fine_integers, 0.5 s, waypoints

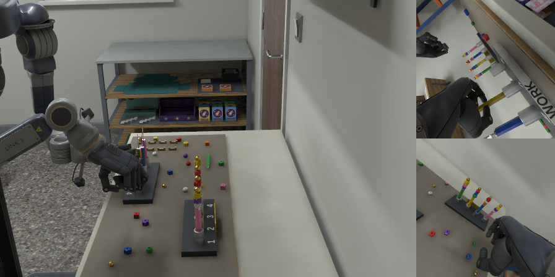R 423 -318 920, 0 0 -100, 100 1 0, 14, tips 17 26 106, 17 68 108, 7 44 74, -10 40 66, -21 39 59. L 421 -24 875, 87 48 -7, -48 87 -2, 1, tips 18 -34 106, 18 -57 108, 7 -45 63, -10 -43 56, -22 -41 51. Base. Camera 631 -1271 1462, -1 92 -39, 100 0 -3
42343,-31832,92002,-22120,-22299,-33,1437,1750,2644,10643,1718,6799,10805,651,4364,7381,-987,4008,6580,-2136,3879,5920,42120,-2356,87515,-4257,15981,3740,142,1761,-3435,10631,1846,-5685,10768,652,-4470,6281,-995,-4318,5587,-2169,-4137,5112,0,0,0

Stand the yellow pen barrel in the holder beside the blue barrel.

42338,-31827,92008,-22125,-22302,-33,1434,1747,2651,10642,1720,6802,10800,652,4371,7342,-992,4000,6584,-2112,3882,5923,42157,-2366,85583,-4253,15978,3744,0,1788,-4046,10383,1944,-5009,10375,653,-4472,6274,-1007,-4346,5559,-2112,-4069,5105,-15,16,-2
